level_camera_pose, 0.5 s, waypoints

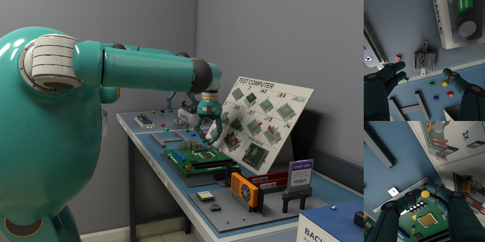R 105 324 1089, 0 100 -1, 99 0 -17, 7, tips 0 -14 146, 12 11 147, -12 11 147. L 0 284 1455, -1 100 1, 100 1 2, 75, tips 0 47 145, 12 -46 146, -12 -46 147. Base. Camera 1223, 0 23 97, 100 -2 0
R526581522500600499599500483007t500500500i500500500m500500500 L500571614499600501600501502075t500500500i500500500m500500500 B500500500

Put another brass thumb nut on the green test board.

R526582522500600499599500483000t500510496i500494498m500491497 L500571614499600501600501502076i500501500
